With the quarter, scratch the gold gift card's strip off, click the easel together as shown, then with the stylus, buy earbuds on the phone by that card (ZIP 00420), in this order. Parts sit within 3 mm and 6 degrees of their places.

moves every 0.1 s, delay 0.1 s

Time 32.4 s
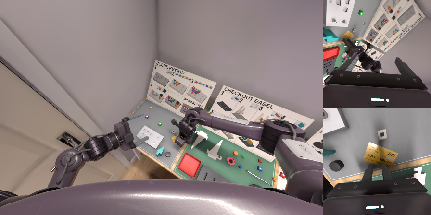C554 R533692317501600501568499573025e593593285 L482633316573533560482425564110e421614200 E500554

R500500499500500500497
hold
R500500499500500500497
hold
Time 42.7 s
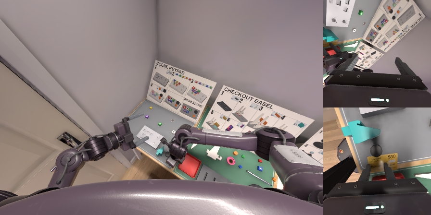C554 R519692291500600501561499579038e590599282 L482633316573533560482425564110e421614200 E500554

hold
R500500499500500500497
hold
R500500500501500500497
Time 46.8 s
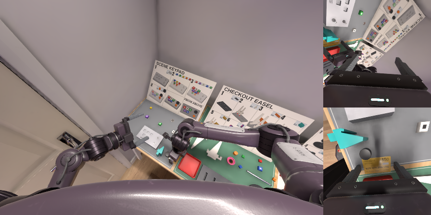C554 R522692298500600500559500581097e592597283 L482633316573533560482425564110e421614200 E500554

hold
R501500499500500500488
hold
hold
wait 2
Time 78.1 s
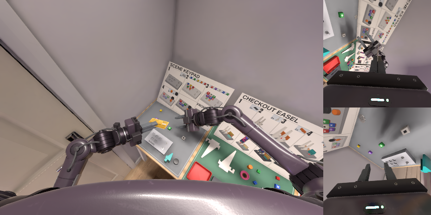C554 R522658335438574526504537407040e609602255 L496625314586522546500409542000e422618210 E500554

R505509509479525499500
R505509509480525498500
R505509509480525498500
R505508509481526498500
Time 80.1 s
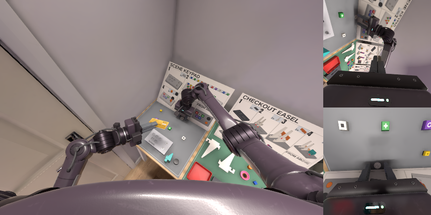C554 R535682357499600500416499555040e568603287 L496625314586522546500409542000e422618209 E500554

hold
R500499498
hold
hold
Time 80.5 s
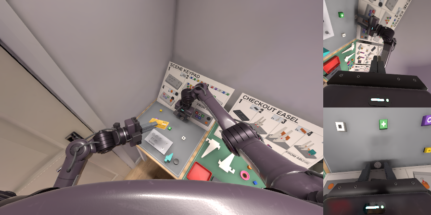C554 R535683357500600500419500559040e567603288 L496625314586522546500409542000e422618209 E500554

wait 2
R500506500
R500513500
R500514499
R500511499500499500500
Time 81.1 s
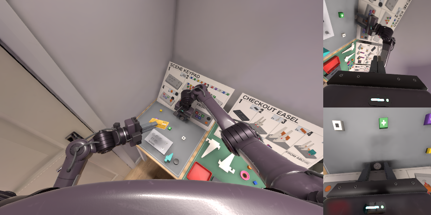C554 R535686358500600500419500559040e567602288 L496625314586522546500409542000e422618209 E500554

R500506499
hold
hold
R500502499500500500460
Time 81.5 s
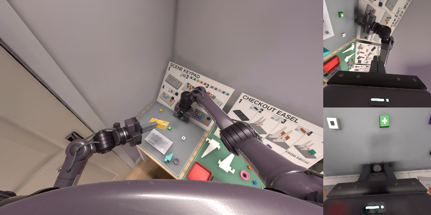C554 R535689358500600500419500558040e566602289 L496625314586522546500409542000e422618210 E500554

hold
hold
hold
R501502498
hold
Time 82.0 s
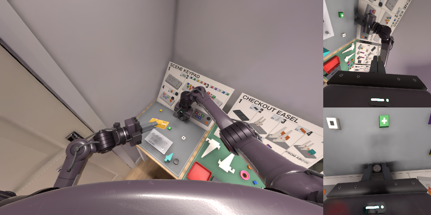C554 R535688358500600500419500558023e566602289 L496625314586522546500409542000e422618210 E500554

hold
hold
R499496496
R497490493
R493485489
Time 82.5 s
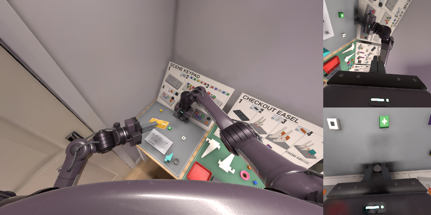C554 R535688357500600500419500558023e566603288 L496625314586522546500409542000e422618209 E500554

R491483484500498500500
R496483481499491499500
R501483481499485500500
R504488485500485500500e512497500
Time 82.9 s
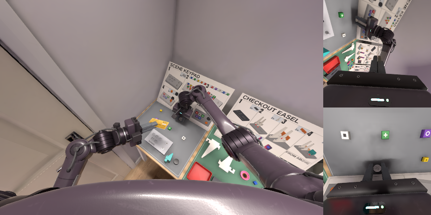C554 R532681351500600500415500553023e568606284 L496625314586522546500409542000e422618209 E500554

R504491492501488500500e520486510
R504494493500489500500e525475518
R506496491498490500500e522477514
R507496491498490500500e514487506
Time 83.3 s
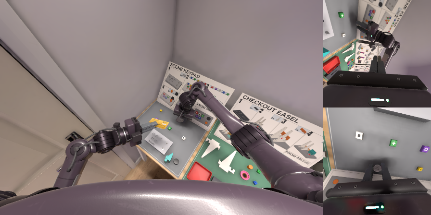C554 R533677347501600501406500535023e577601287 L496625314586522546500409542000e422618209 E500554

R505494491499489501500e512492502
R507493488500482500500e517490501
R511492482500473500500e525485500
R513492479500469500500e528479501
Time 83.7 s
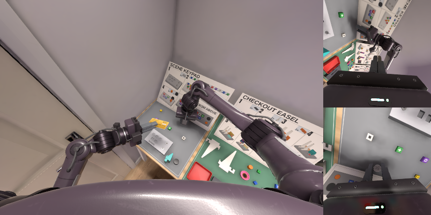C554 R536675342500600500401500515023e584596288 L496625314586522546500409542000e422618209 E500554

R514493479500468500500e527476502
R513495479499468500500e524474502
R512496479499468500500e521473502
R512497480500468500500e519476500
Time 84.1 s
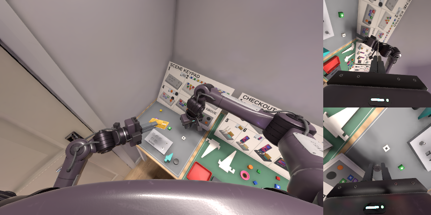C554 R542673334500600500406501466023e596586288 L496625314586522546500409542000e422618209 E500554

R512498479500469500500e517484495
R512499479500468500500
R512500479499468500500
R512501479499468500500
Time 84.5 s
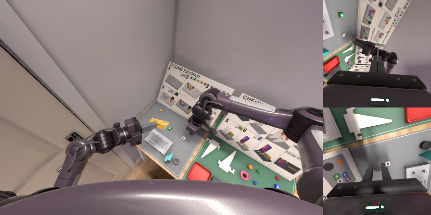C554 R547672325500600501433501426023e605579286 L496625314586522546500409542000e422618209 E500554

R512501480500468500500
R512502480500468500500
R512503479500468500500
R512505479500468501500
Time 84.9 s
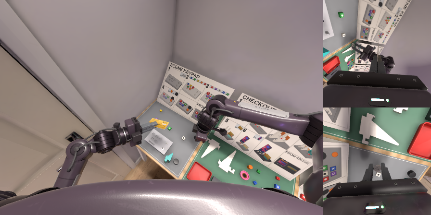C554 R553673316500600500477500403023e611576281 L496626314586522546500409542000e422618209 E500554

R512506479500468500500
R512508478500468500500
R513510478500468500500
R514513478500468500500
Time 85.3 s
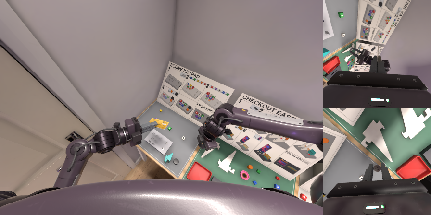C554 R558676307500600500526500403023e617574275 L496625314586522546500409542000e422618210 E500554

R513515478500469500500
R508511485501479500500
R502504494501492500500
hold
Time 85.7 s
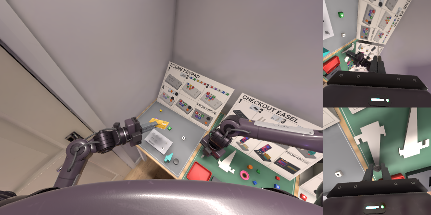C554 R564682299500600500563500423023e620573270 L496625314586522546500409542000e422618210 E500554

hold
hold
R500499499
hold
